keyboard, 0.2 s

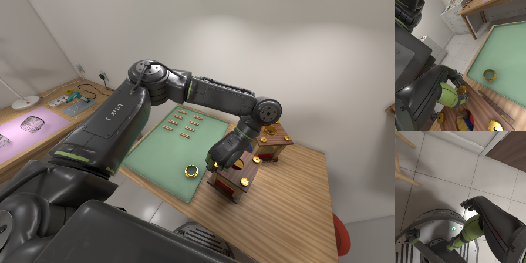R 267 979 -258, -37 77 52, 52 64 -57, 96, tips 15 -12 123, 21 106 124, 4 106 125, -13 107 122, -28 104 102. L 71 407 221, 0 100 -1, 85 1 52, 24, tips 20 -27 124, 24 -68 125, 6 -66 125, -10 -42 56, -22 -42 51. Base. Head 19 48. Camera 1423, 0 74 67, 100 0 0

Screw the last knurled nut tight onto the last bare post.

L> z8 thumb -2 2 0 middle 1 -2 0 ring 0 1 4 little 0 1 3
